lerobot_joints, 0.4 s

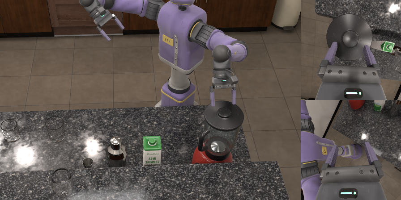R joints 112 40 -72 67 -41 95 -28, 373 -84 1352, -10 77 -63, 95 -11 -28, 68. L joints 142 63 -110 63 73 -97 -140, 377 474 1328, 36 43 -83, 77 -64 0, 68. Torso joints 483. Camera 1446 1038 2544, -53 -45 -72, -66 75 2
{"right_j1.pos": 111.9, "right_j2.pos": 39.6, "right_j3.pos": -71.5, "right_j4.pos": 67.3, "right_j5.pos": -41.3, "right_j6.pos": 95.2, "right_j7.pos": -28.4, "right_grip.pos": 100, "left_j1.pos": 141.7, "left_j2.pos": 63.0, "left_j3.pos": -110.0, "left_j4.pos": 63.0, "left_j5.pos": 72.9, "left_j6.pos": -96.7, "left_j7.pos": -140.2, "left_grip.pos": 99, "t1.pos": 482.6}

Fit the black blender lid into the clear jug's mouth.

{"right_j1.pos": 111.8, "right_j2.pos": 39.4, "right_j3.pos": -71.6, "right_j4.pos": 67.2, "right_j5.pos": -41.4, "right_j6.pos": 95.2, "right_j7.pos": -28.5, "right_grip.pos": 100, "left_j1.pos": 148.7, "left_j2.pos": 65.3, "left_j3.pos": -106.9, "left_j4.pos": 77.1, "left_j5.pos": 73.6, "left_j6.pos": -109.3, "left_j7.pos": -132.4, "left_grip.pos": 100, "t1.pos": 482.7}
